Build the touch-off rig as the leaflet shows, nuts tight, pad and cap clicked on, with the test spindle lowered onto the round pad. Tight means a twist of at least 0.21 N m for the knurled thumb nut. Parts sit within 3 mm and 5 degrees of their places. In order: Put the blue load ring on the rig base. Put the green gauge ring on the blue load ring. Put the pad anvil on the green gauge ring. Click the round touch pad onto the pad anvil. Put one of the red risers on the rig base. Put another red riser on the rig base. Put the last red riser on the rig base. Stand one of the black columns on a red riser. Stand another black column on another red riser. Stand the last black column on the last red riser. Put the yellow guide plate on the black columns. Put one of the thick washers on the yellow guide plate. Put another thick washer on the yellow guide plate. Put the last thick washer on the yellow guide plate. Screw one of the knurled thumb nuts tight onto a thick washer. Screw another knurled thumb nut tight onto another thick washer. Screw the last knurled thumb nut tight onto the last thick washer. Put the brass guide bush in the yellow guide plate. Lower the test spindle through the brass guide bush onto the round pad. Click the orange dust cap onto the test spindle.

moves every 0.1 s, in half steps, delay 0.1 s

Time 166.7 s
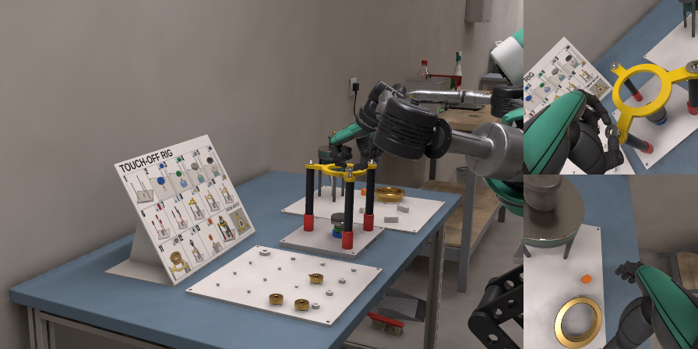C514 R600617776515595471456533584096t515475616i521619616m504620617r488620614l472615594e684564739 L557596647504600505579500439010t518471607i518437608m506455563r490458556l478458551e567551544

L500512500
L500510500
L500510500
L500512500
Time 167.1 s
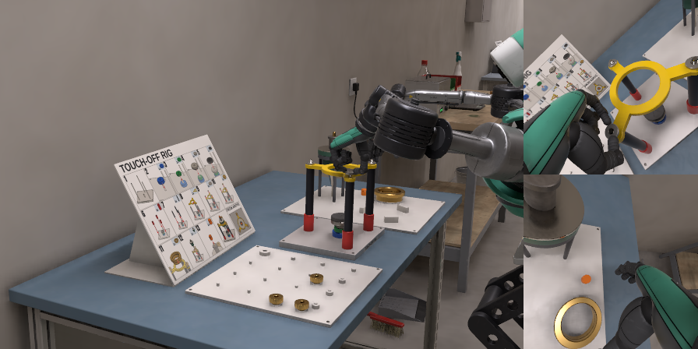C514 R600617776515594471456533584096t515475616i521619616m504620617r488620614l472615594e684564739 L557598647504600505579500439010t518471607i518437608m506455563r490458556l478458551e567552544

L501510499
L501506499
hold
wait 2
L500502500i501505498
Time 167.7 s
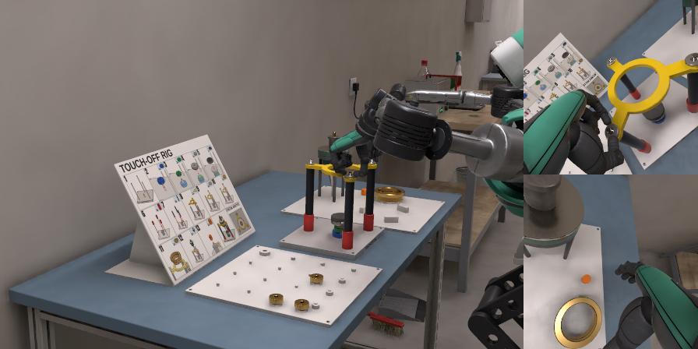C514 R601617776515595471456533584096t515475616i521619616m504620617r488620614l472615594e684564739 L557600647504600505579500439010t518471606i518437608m506455563r490458556l478458551e567552544

L500504500t500499499i500502499
L500502500t500501500i500499500
L500500500
L500496500t500503500i500498500
L500488500t500503500i500497500
L500470500t499505500i499494500m500501502r500501502l500501501
L500454500t499504500m500501506r500500504l500501503
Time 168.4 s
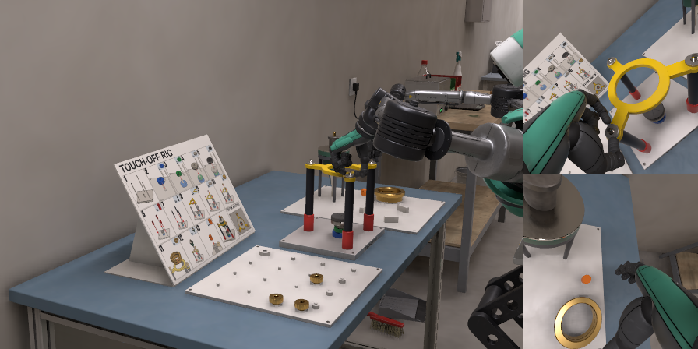C514 R600617776515594471456533584096t515475616i521619616m504620617r488620614l472615594e684564739 L557599647504600505579500439013t518473606i518435608m506455563r490458556l478458551e567552544

L500452500m500502507r500501503l500501503
L500462500m500501507r500501506l501501505
L500480500m500500506
L500492500m500499504r500501505l500500503
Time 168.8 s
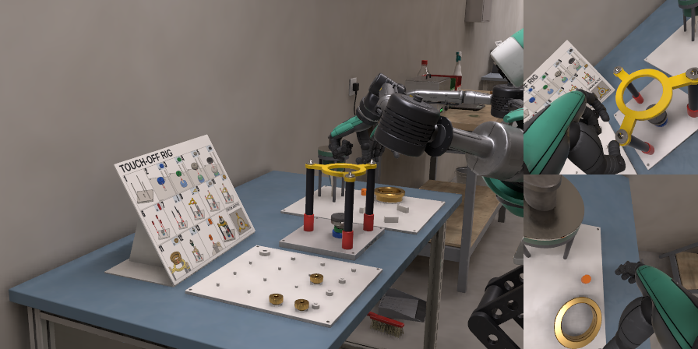C514 R600617776515595471456533584096t515475616i521619616m504620617r488620614l472615594e684564739 L557590647504600505579500439018t517477606i517430608m506458570r490459561l478460555e568550544

Lr500500502l500500502
Lr500500502l500500502
Li500499500
Lt500502504i500496505m500500504
Lt501511514i501485515m499497522
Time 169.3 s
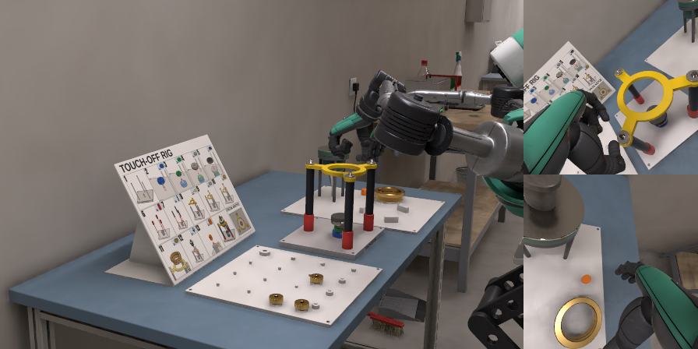C514 R600617776515595471456533584096t515475616i521619616m504620617r488620614l472615594e684564739 L557590647504600505579500439019t517477606i517430608m506457574r490460566l478460559e568549544

Lt502523517i503474516m498475542
Lt498530511i506472509m499451543
Lt498524503i505484502m501443527
Lt498513499i504494500m502464508l500501501
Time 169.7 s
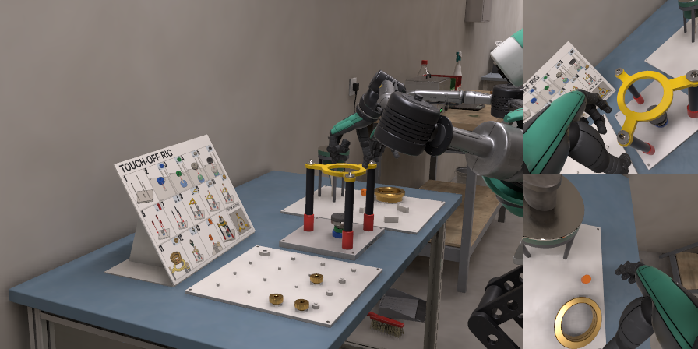C514 R600617776515595471456533584096t515475616i521619616m504620617r488620614l472615594e684564739 L557590647504600505579500439053t518494622i518407624m504445608r490460566l478460559e568549544

Lt499505499i502497500m501481501
hold
hold
hold
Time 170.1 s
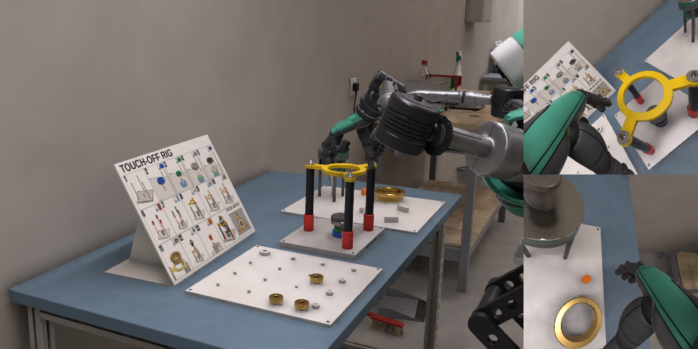C514 R600617776515595471456533584096t515475616i521619616m504620617r488620614l472615594e684564739 L557590647504600505579500439096t515512623i524395625m506395625r490460566l478461560e568549544

L489506474500498500500t500490502i500505501m500505500
L476514446499496501500t500484502i500510501m500510500e517514448
L468538425499494501500t500484501i500510500m500512500e525526430
L467558418497492503500t500488500m500512500
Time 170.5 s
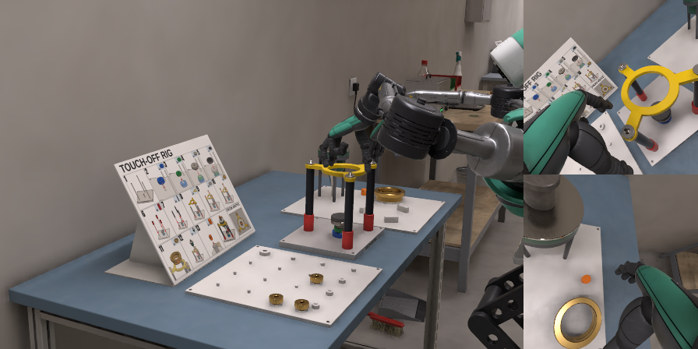C514 R600617776515594471456533584096t515475616i521619616m504620617r488620614l472615594e684564739 L555591642504600504580500440088t515504624i523402627m506399625r490460566l478461560e569551539

L466572417496492501500t500490500i500507499m500512500
L463572417497492503500t500487500i500510500m500512500
L463572417497492503500t500487500i500511500m500512500
L464572415497492503500i500511500m500512500
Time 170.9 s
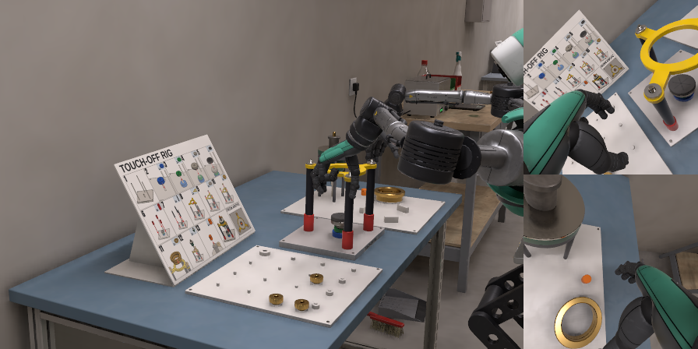C514 R600617776515594471456533584096t515475616i521619616m504620617r488620614l472615594e684563739 L547604625502600503583500444060t515488625i523413626m506414625r490460566l478461560e576560525

L466572417497492503500t500498500i500510500m500505500
L466572417497492503500t500499500i500505500m500505500
L467566421497492503500t500498499
L470558430497492503500t501485497i500506499m500509498r500500498l501499498
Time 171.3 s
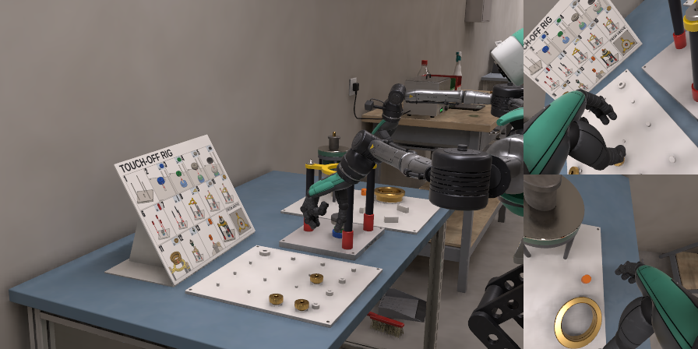C514 R600617776515594471456533584096t515475616i521619616m504620617r488620614l472615594e684563739 L539619608500600502586501449041t515481625i523425626m506424625r490460566l478461560e586568513

L477544450499494501500t500498500i500503500m500502500r499500500l501500500
L487528468t500503501i500501500m500499500r500500501
L493512484499498501500r500500501l500500501
hold
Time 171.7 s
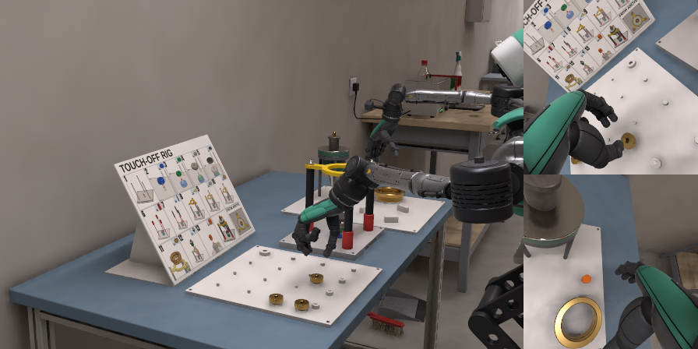C514 R600617776515595471456533584096t515475616i521619616m504620617r488620614l472615594e684563739 L534629597499600501588501453032t515475624i523428625m506429625r490460566l479461559e592571508

hold
hold
L501520501
L501542501501500499500
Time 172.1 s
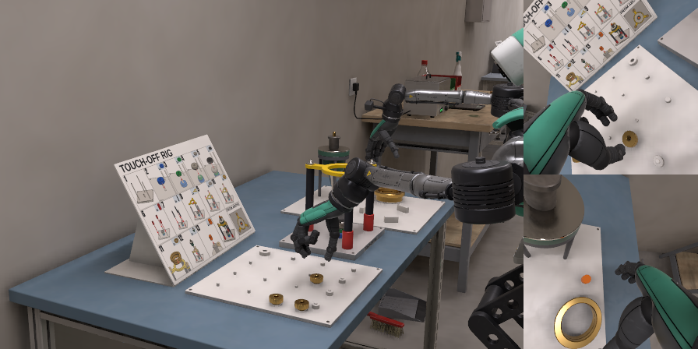C514 R600617776515595471456533584096t515475616i521619616m504620617r488620614l472615594e684563739 L534630596499600500588501453037t515479625i523428625m506427625r490460566l479461560e592571508

L501552501
L500548500
L500540500
L501530499
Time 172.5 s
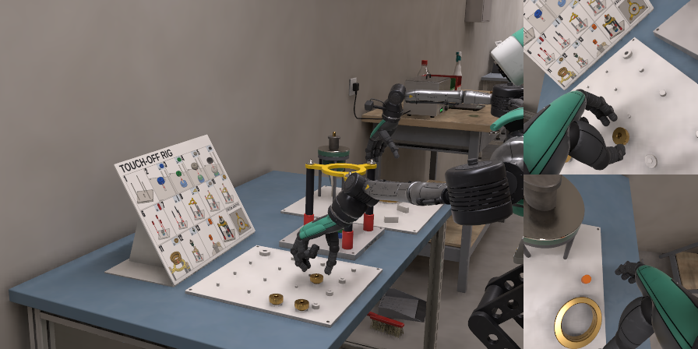C514 R600617776515595471456533584096t515475616i521619616m504620617r488620614l472615594e684563739 L534639597500600501588501453037t515479625i523427625m506427625r490460566l479461560e590572509

L503516500
hold
L500500500
hold
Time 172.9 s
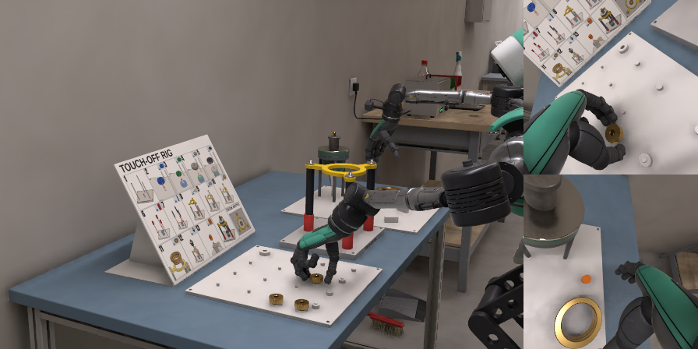C514 R600617776515595471456533584096t515475616i521619616m504620617r488620614l472615594e684563739 L534643597500600501588501453037t515479625i523427625m506427625r490460566l479461560e590572509

Lt500496500i500503500m500502500
L499498499t500493500i500505500m500505500
Li500505500
Lt500494500i500505500m500505500
Lt500498500i500505500m500505500
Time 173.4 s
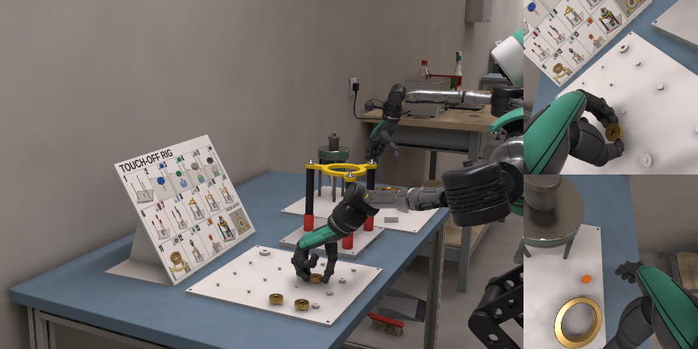C514 R600617776515595471456533584096t515475616i521619616m504620617r488620614l472615594e684563739 L534643597500600501588501453027t515474625i523432626m506431625r490460566l479461560e590572509

Lt500500499i500501500
L500500500t500495498i500502499m500501499
Lt501489498i500504499m500501499r500500498l500500498
Lt501484496i499506498m500504498r500500497l501500497
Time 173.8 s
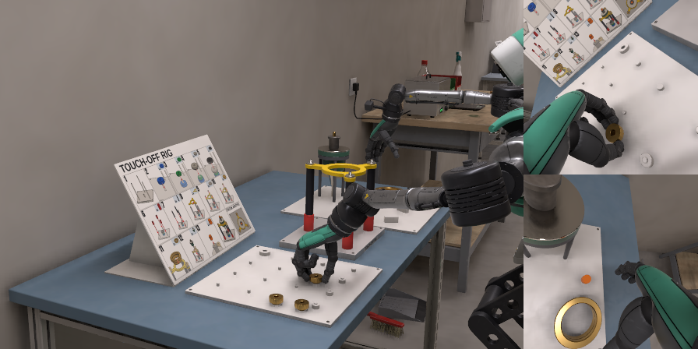C514 R600617776515595471456533584096t515475616i521619616m504620617r488620614l472615594e684563739 L534643597500600501588501453025t515473624i524434625m506434625r490460566l479461560e590572509

Lr500500497
Li499508498m500506498r500500497l501499497
Lt501488497r500500497
Lr500500497l500500498
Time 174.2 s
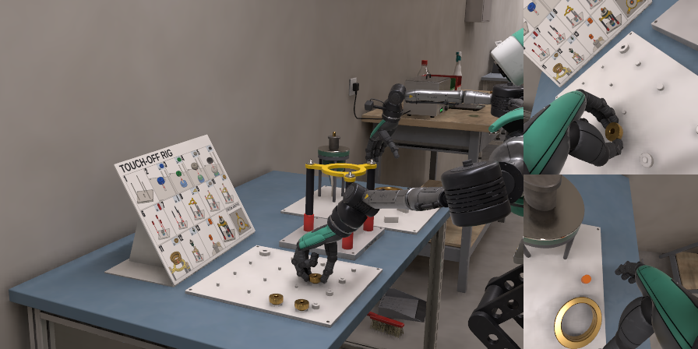C514 R600617776515595471456533584096t515475616i521619616m504620617r488620614l472615594e684563739 L534643597500600501588501453023t515471624i524433625m506433625r490460562l479460556e590572509

Lr500500497l500500498
hold
Lt502487497r500499497l500499498
hold
hold
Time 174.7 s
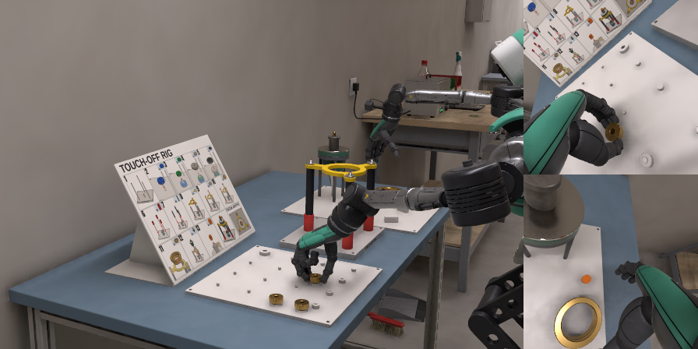C514 R600617776515595471456533584096t515475616i521619616m504620617r488620614l472615594e684563739 L534643597500600501588501453023t515471624i524434625m506433625r490460559l479460553e590572509

L500470500r499499498l500499498
L500438500500498500500
L500408500500492500500
L501394499499488499500r500498499
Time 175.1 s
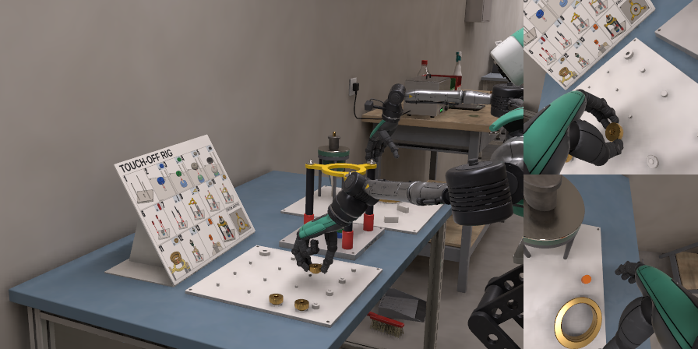C514 R600617776515594471456533584096t515475616i521619616m504620617r488620614l472615594e684563739 L534635597500600501589501454023t515471624i524434625m506433625r490458556l478458551e591571509

L501384501499486499500
L501384501500486500500
L501384501500486500500
L500384503500484500500
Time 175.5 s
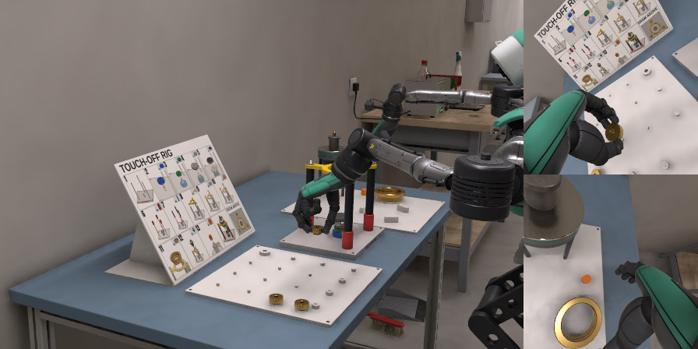C514 R600617776515594471456533584096t515475616i521619616m504620617r488620614l472615594e684563739 L534615596499600501593501462023t515471624i524434625m506433625r490457555l478458551e592569508

Re501500501 L505384514499484499500e469464526
L515392530499482499500e461454537
L525412556500482500500e449448554
L537442580500482500500e443442570
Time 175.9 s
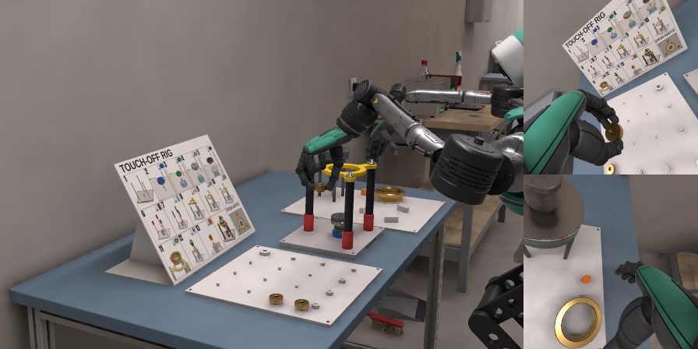C514 R600617776515595471456533584096t515475616i521619616m504620617r488620614l472615594e684563739 L536589600499600500597501475023t515471624i524434625m506433625r490457555l478458551e586563513

L542468597500482500500
L548488603500484500500
L551498606499486499500
L549500605500486500500
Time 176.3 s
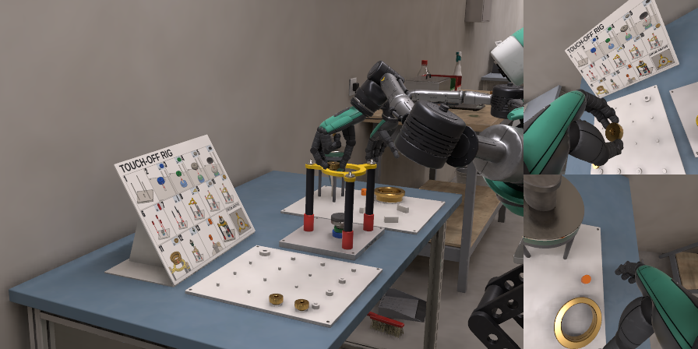C514 R600617776515595471456533584096t515475616i521619616m504620617r488620614l472615594e684564739 L546584620499600500599501487023t515471624i524434625m506433625r490457555l478458551e574551529

L549498605500486500500e467458616
L549500605500486500500e478460620
L551498603500486500500e491460621
L551500603503486500500
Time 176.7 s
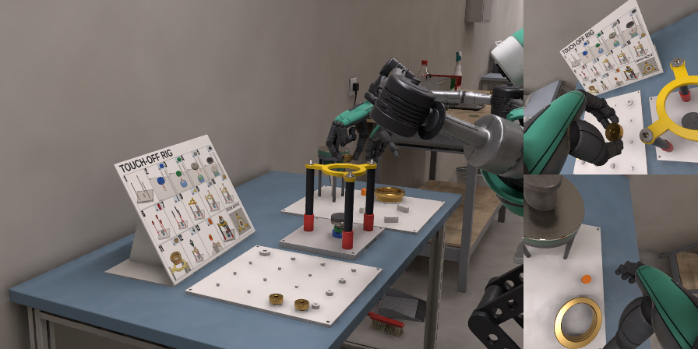C514 R600617776515595471456533584096t515475616i521619616m504620617r488620614l472615594e684564739 L556584642500600499600500497023t515471624i524434625m506433625r490457555l478458551e567543554

L551498603503486500500e515466624
L548498603500486500500e529462621
L548498603500486500500e537472621
L549500602503486500500e537494619
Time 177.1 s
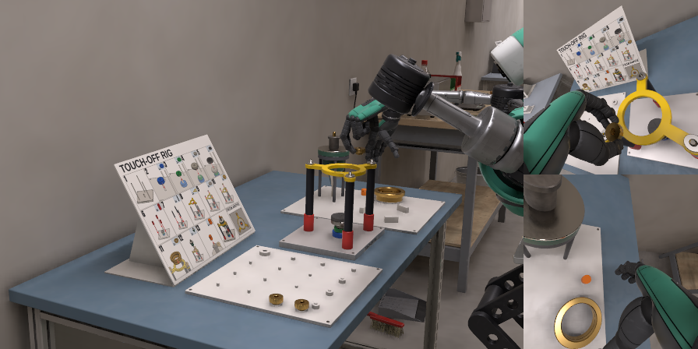C514 R600617776515595471456533584096t515475616i521619616m504620617r488620614l472615594e684564739 L566583663500600499600500508023t515471624i524434625m506433625r490457555l478458551e570535579

L547506596503486500500e542502609
L541512585501486501500
L527522555500490500500
L512530524501494499500
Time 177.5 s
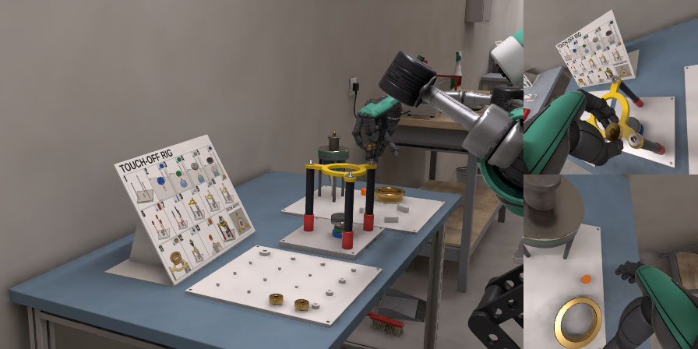C514 R600617776515595471456533584096t515475616i521619616m504620617r488620614l472615594e684564739 L576585682499600500598501518023t515471624i524434625m506433625r490457555l478458551e579535602

L501522504t503487497i498508498m500506498
hold
L499498499501500501500
hold
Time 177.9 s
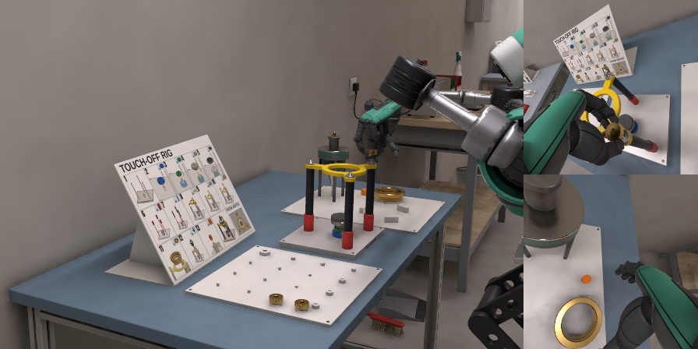C514 R600617776515595471456533584096t515475616i521619616m504620617r488620614l472615594e684564739 L576589684500600500598500520023t517472625i524433625m506434625r490457555l478458551e580537606

hold
L501502499501500501500
L503508497
L503510497501500501500
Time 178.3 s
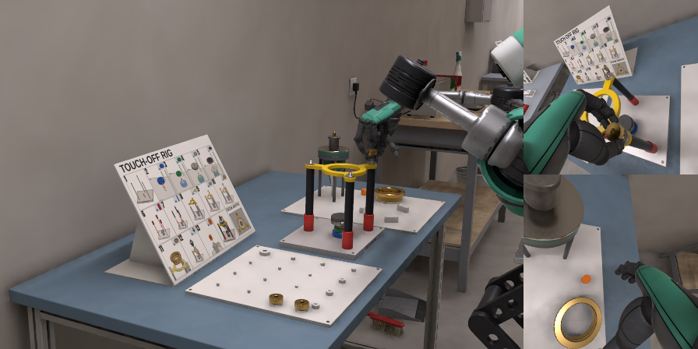C514 R600617776515594471456533584096t515475616i521619616m504620617r488620614l472615594e684564739 L576589684499600501598501520023t517472625i523433626m506434625r490457555l478458551e580537606

L501512499t500487496
L501512499
L501512499
L500508500
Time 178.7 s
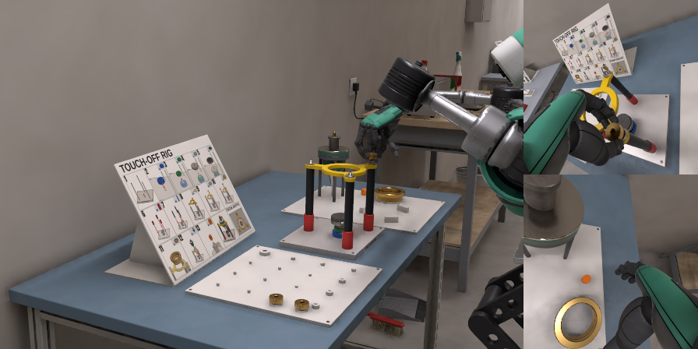C514 R600617776515594471456533584096t515475616i521619616m504620617r488620614l472615594e684564739 L577592684498600501598501520023t516472624i523434625m506434625r490457555l478458551e580538606

L500504500
hold
hold
L500502500500530500500
L500502500500562500500e473494451
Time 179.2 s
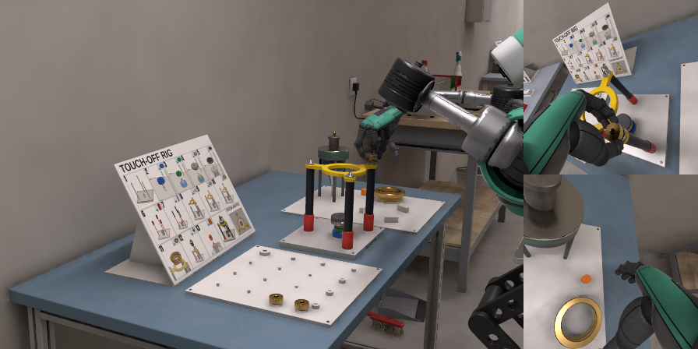C514 R600617776515595471456533584096t515475616i521619616m504620617r488620614l472615594e684564739 L577593684498600501598501519023t516472624i523434625m506434625r490457555l478458551e579539606

L500502497500578500500
L499502499500578500500
L499502499500578500500e465512431
L500502500500574500500
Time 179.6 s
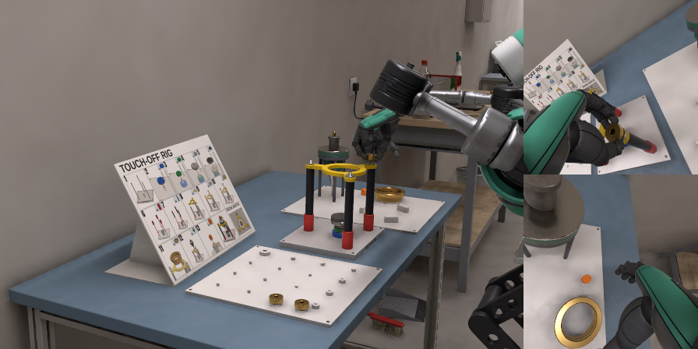C514 R601617776515595471456533584096t515475616i521619616m504620617r488620614l472615594e684564739 L577593683499600502594501466023t516472624i523434625m506434625r490457555l478458551e573539595

L500502500500548500500
hold
L500502500
hold
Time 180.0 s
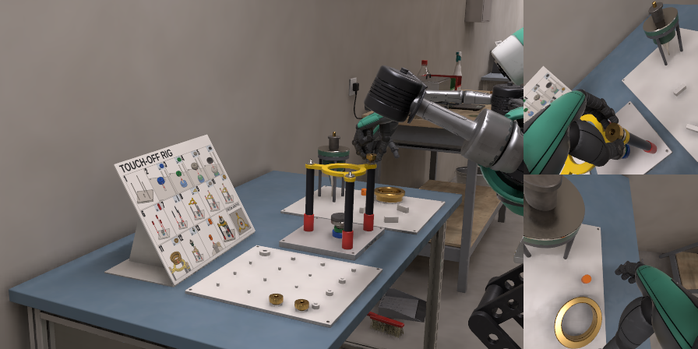C514 R600617776515595471456533584096t515475616i521619616m504620617r488620614l472615594e684564739 L577593683499600502581501441023t516472624i523434625m506434625r490457555l478458551e569541587

L500502500500500500500t500490498i500505499m500503499
L499498501499500501500t500497500i500502500m500501500
L496496504497500500500t500501500i500499500m500499500
L477498508497498500500t500501500m500499500
L459500509499496501500t500501500i500498500m500498500
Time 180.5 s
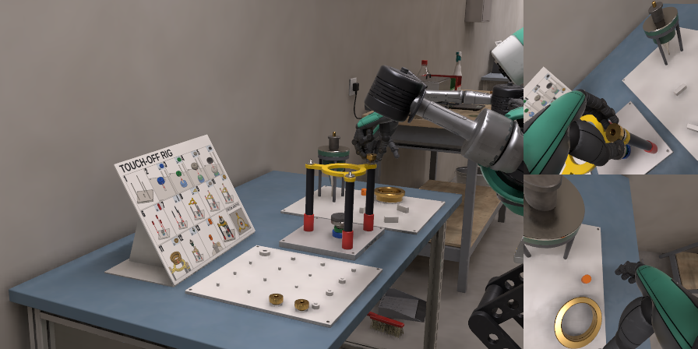C514 R600617776515595471456533584096t515475616i521619616m504620617r488620614l472615594e684564739 L576592683499600501581501441025t516474625i524434626m506434625r490457555l478458551e569541587

L455500507499494501500t500498499i500497500m500497500
L462502506500494500500t498494498i500494500m500494500r500501501l500501501
L470502512501494501500t499491498i500493500m500493500r500501502
L477502519501494501500t501487498r500502506l500501504e507496516
